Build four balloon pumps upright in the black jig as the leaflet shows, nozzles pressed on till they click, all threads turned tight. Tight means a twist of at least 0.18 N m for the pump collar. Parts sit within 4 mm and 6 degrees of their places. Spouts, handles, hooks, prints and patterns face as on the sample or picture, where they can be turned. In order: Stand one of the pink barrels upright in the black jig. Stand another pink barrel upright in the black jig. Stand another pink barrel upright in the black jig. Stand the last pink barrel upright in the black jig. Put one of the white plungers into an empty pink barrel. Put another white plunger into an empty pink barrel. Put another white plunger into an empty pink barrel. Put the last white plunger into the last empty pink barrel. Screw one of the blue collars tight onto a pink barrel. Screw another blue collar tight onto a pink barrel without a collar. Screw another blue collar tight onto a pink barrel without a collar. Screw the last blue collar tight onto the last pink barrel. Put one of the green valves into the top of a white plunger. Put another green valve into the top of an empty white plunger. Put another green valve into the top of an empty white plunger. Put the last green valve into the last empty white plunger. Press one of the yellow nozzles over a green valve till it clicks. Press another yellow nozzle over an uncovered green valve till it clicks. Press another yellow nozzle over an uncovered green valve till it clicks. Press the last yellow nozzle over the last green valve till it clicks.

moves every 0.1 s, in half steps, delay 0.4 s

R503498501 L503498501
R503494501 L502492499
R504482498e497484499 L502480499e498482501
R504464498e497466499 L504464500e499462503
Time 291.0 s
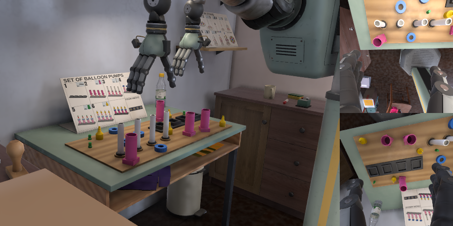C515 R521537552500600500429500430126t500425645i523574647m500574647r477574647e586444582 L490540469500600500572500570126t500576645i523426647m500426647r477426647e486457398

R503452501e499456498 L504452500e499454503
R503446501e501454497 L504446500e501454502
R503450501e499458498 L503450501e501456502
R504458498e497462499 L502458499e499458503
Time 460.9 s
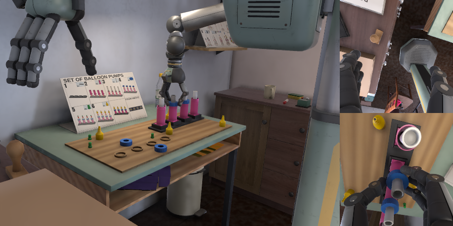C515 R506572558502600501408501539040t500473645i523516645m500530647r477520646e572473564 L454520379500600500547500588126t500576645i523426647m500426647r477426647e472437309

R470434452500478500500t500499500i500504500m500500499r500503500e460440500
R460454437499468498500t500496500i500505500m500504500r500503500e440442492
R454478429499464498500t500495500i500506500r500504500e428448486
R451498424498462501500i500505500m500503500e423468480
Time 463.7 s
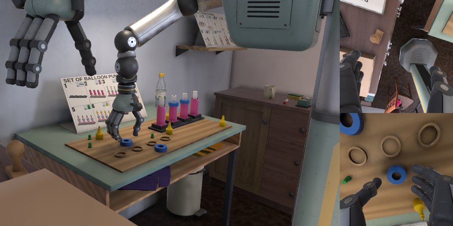C515 R465589496500600500422500437058t500462645i523536646m500537646r477536646e514475533 L454520378500600500547500588126t500576645i523426647m500426647r477426647e472437309

Rt500512500i500488500m500488500r500489500
Rt500512500i500488500m500488500r500489500
Rt500502499i500501500m500499500r500501500
Rt500505497i500501499m500496498r500501499
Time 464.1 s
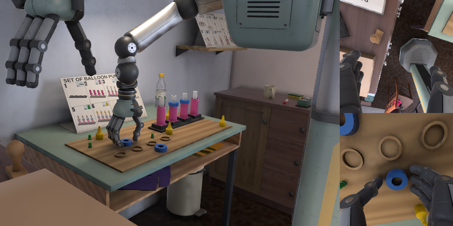C515 R465593495500600500422500437050t500465645i523533647m500533646r477533646e514478532 L454520378500600500547500588126t500576645i523426647m500426647r477426647e472437309

R500500500500498500500t500510496i500500499m500493497r500500499
Rt500511496m500492497r500497499
R503498501t500511497i500496499m500489497r500496499
Rm500488498
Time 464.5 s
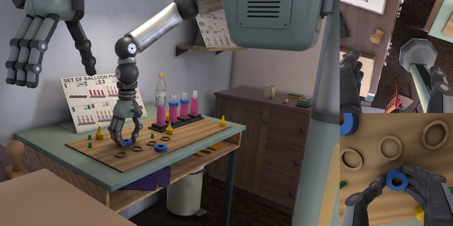C515 R466593496500600500422500437038t500472645i523522647m500528648r477523646e514478532 L454520378500600500547500588126t500576645i523426647m500426647r477426647e472437309

Rt500509498i500497499m500487497
Rt500509498m500486497r500497500
Rm500485497
R503496501
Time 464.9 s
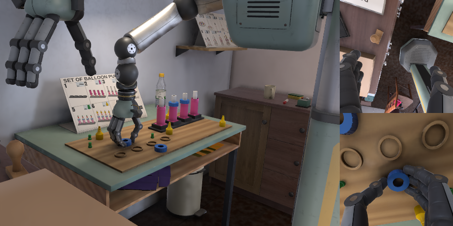C515 R465593495500600500423500436037t500476644i523521646m500530647r477522645e514478532 L454520378500600500547500588126t500576645i523426647m500426647r477426647e472437309

R504484503500498500500
R506468508500492500500t500511497
R514452520500478500500
R523440533500466500500
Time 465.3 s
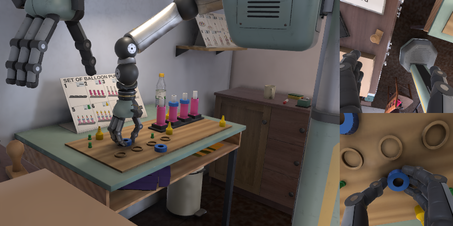C515 R465593496500600500423500436036t500475644i523519645m500530647r477521645e514478532 L454520378500600500547500588126t500576645i523426647m500426647r477426647e472437309

R529436546500454500500e528440539
R533438553500446500500e533438539
R535440556500442500500e540438540
R535446556499442498500e543442537
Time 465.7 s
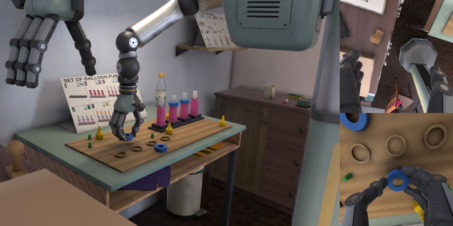C515 R467585499500600500431500427036t500475644i523519645m500529647r477520646e517470538 L454520378500600500547500588126t500576645i523426647m500426647r477426647e472437309

R536448558499438498500
R536450558500438500500
R536452560500438500500e557468534
R539454561500436500500e561476532
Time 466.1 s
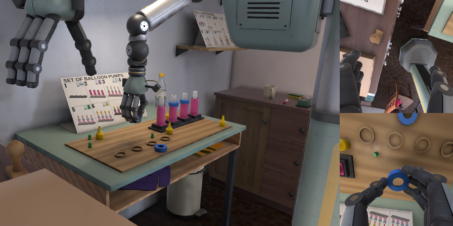C515 R473574509499600500461500408036t500475644i523519645m500529647r477520646e523460545 L454520379500600500547500588126t500576645i523426647m500426647r477426647e472437309

R539458561500436500500e558476527
R537460562500434500500e557490525
R537468562500434500500e559494524
R536482558500438500500e553504521
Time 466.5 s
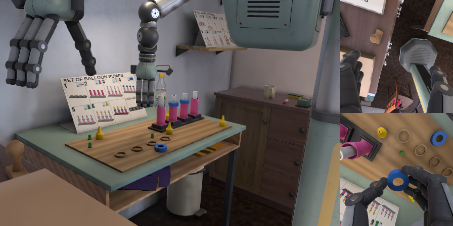C515 R480562522499600500507500400036t500475644i523519645m500529647r477520646e535450553 L454520378500600500547500588126t500576645i523426647m500426647r477426647e472437309

R530500548502448499500e539516516
R524518535502462499500
R512522519500478500500
R504518507
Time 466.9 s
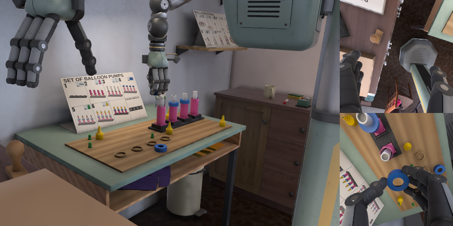C515 R489554537499600499558500419036t500475644i523519645m500529647r477520646e553446560 L454520379500600500547500588126t500576645i523426647m500426647r477426647e472437309

R503510501
hold
hold
R502506499503500501500
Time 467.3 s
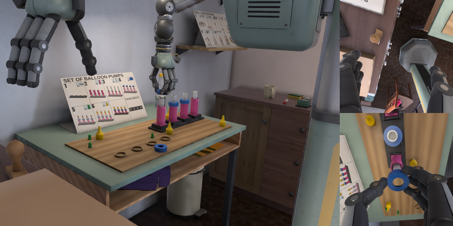C515 R493557544500600499576500435036t500475644i523519645m500529647r477520646e556450562 L454520379500600500547500588126t500576645i523426647m500426647r477426647e472437309

R502512499
R504516498
R503516501
R503520501
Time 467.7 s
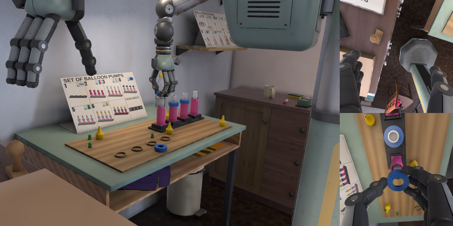C515 R493558544500600499576500435036t500475644i523519645m500529647r477520646e555450562 L454520379500600500547500588126t500576645i523426647m500426647r477426647e472437309

R502526499
R502530499t500510498i500499500r500497499
R502530499e496534500
R502524499
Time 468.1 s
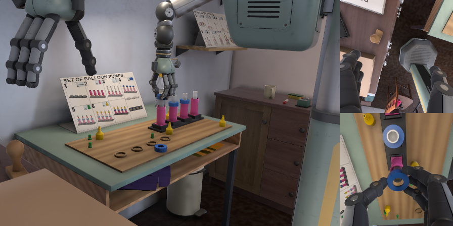C515 R493562544499600500576501435036t500475644i523519645m500529647r477520646e555452562 L454520379500600500547500588126t500576645i523426647m500426647r477426647e472437309

R503514501
R502504499
R504504498
hold
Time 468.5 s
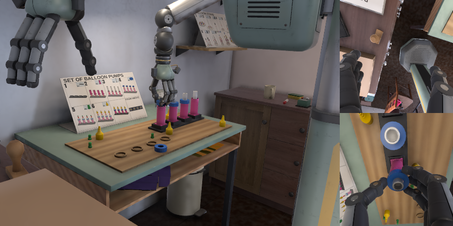C515 R493569544500600500576500435036t500475645i523519645m500529647r477520645e553458562 L454520379500600500547500588126t500576645i523426647m500426647r477426647e472438309

hold
R504504498500526500500
R504504498500558500500
R504504498500582500500
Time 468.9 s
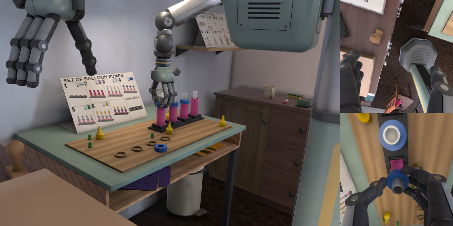C515 R493570544499600500576501435036t500475645i523519645m500529647r477519645e553458562 L454520378500600500547500588126t500576645i523426647m500426647r477426647e472437309

R505504497500600500500
R505504497498606501500e505514502
R504504498498610501500
R504506498500608500500
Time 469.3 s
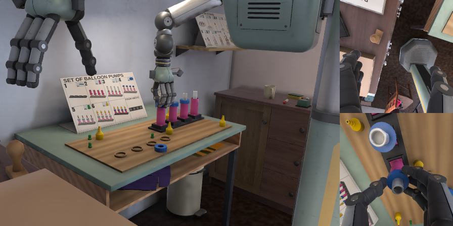C515 R493570544499600500554501416036t500475645i523518645m500529647r477519645e554459562 L454520379500600500547500588126t500576645i523426647m500426647r477426647e472437309

R504504498500610500500
R502504499498610501500e500514500
R502504499498610501500
R502504499500610500500
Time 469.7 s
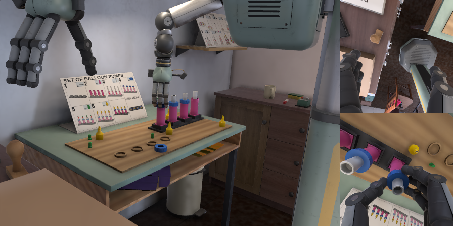C515 R493570544499600500469500405036t500475645i523518645m500529647r477519645e556463562 L454520379500600500547500588126t500576645i523426647m500426647r477426647e472437310

R502504499500610500500
R500504500498608501500e502514499
R500504500498608501500
R502504499500608500500
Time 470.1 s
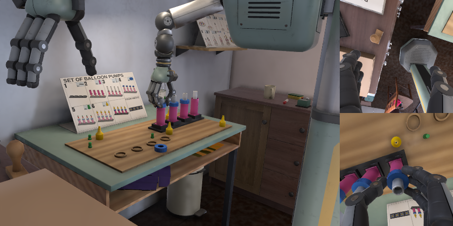C515 R494570544499600500409500459036t500475645i523518645m500529647r477519645e557467563 L454520379500600500547500588126t500576645i523426647m500426647r477426647e472437310

R502504499501608502500t500508498m500489498r500499500
R502504499501590502500t500503499m500496499e499510498
R503504501500570500500t500499500i500501500m500501500r500501500
R503504501500538500500
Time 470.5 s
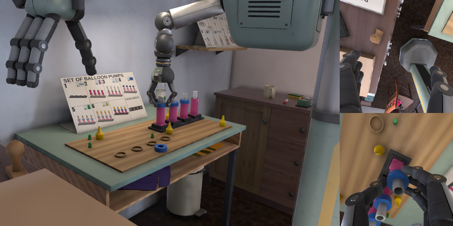C515 R493570544499600500404499528036t500475645i523518645m500529647r477519645e558469563 L454520379500600500547500588126t500576645i523426647m500426647r477426647e472437310

R503504501500514500500t500499500i500502500m500501500r500501500
Rt500499500i500502500m500501500r500502500
Rt500497500i500504500m500503500r500504500
Rt500493500i500509501m500506500r500509501
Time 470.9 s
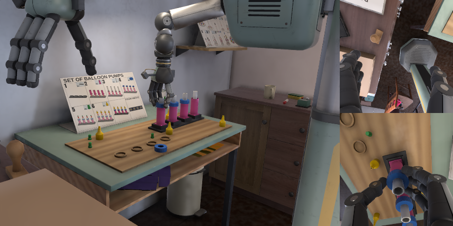C515 R493570543499600500438499579039t500473645i523519645m500530647r477520645e559471562 L454520378500600500547500588126t500576645i523426647m500426647r477426647e472437310

Rt500492500i500510501m500505500r500509501
R502498499500482500500t500494500i500508501m500502500r500508501
R502498499500454500500t500498500i500505501
R502498499500428500500m500498500
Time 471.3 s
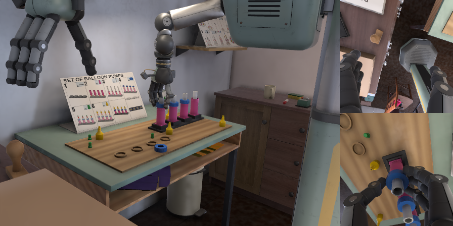C515 R494570544499600500439499579043t500471645i523522645m500532647r477522645e559471562 L454520379500600500547500588126t500576645i523426647m500426647r477426647e472437310

R503498501500408500500t500501500m500497500e491486500
R503498501500400500500
R502498499500394500500
R502498499500396500500
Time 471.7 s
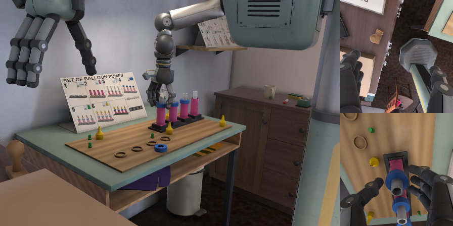C515 R494571544499600500422499563052t500466645i523531646m500535647r477531646e559471562 L454520379500600500547500588126t500576645i523426647m500426647r477426647e472437309

R500498500500396500500e493484499
R502500499500398500500
R502500499500396500500
R502498499500394500500e490484498
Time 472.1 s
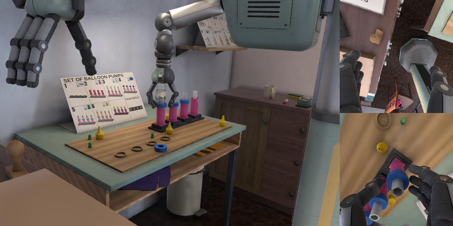C515 R494570544500600500400500491049t500466645i523531647m500533647r477531646e558469563 L454520379500600500547500588126t500576645i523426647m500426647r477426647e472437309

R503498501500394500500
R501498502500396500500
R503500501502398499500
R500498500500396500500e489482496
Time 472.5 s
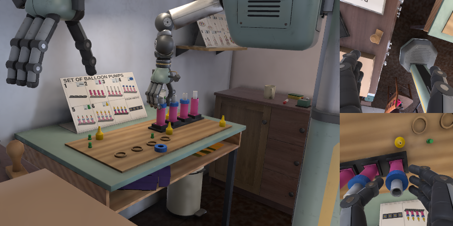C515 R494571544499600500436500423049t500466645i523531647m500532647r477531646e557466562 L454520379500600500547500588126t500576645i523426647m500426647r477426647e472437309

R502498499500396500500
R502496499500396500500
R502498499500396500500
R503500501500396500500
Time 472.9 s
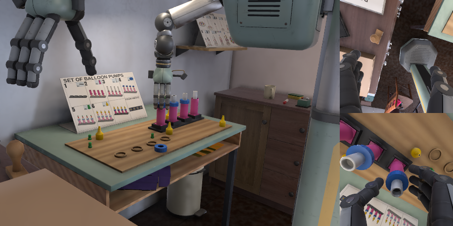C515 R494571544500600500510500401049t500466645i523531647m500532647r477531646e556463562 L454520379500600500547500588126t500576645i523426647m500426647r477426647e472437309

R502498499500396500500
R502498499500396500500
R502498499501396502500e503506501
R502500499501396502500
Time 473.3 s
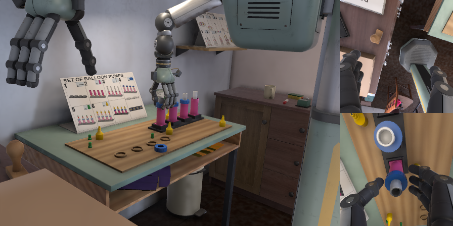C515 R494570544500600500584500446049t500466645i523531647m500532647r477531646e554459562 L454520379500600500547500588126t500576645i523426647m500426647r477426647e472437309

R503500501502396499500
R500498500502396499500e498506501
R502498499500396500500
R504500500500394500500
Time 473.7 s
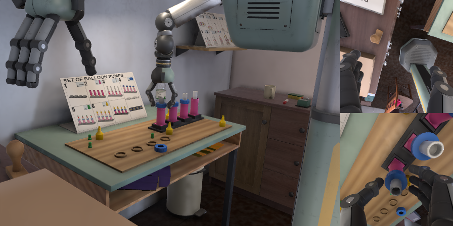C515 R494570544499600500599501512049t500466645i523531647m500532647r477531646e554458562 L454520379500600500547500588126t500576645i523426647m500426647r477426647e472437309

R502498499500396500500i500499500m500499500e497502499
R502498499500408500500t500504500i500496500m500496500r500497501
R503498501500426500500t500505500i500495500m500495500r500496501
R502498499500454500500t500505500i500495500m500495500r500495500
